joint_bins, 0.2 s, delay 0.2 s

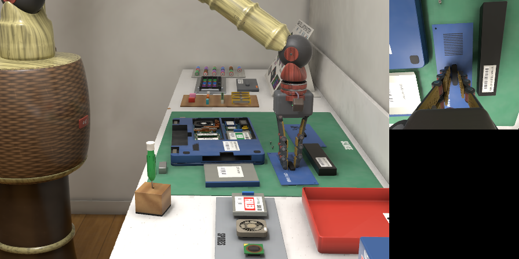R joints 9 69 14 41 0 57 -115, 832 -123 24, 0 0 -100, 96 27 0, 19. Torso joints 300. Base. Camera 939 -1522 511, -24 93 -28, 97 25 -1

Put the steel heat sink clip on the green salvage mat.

128 121 129 132 128 130 128 36 128 128 128 128
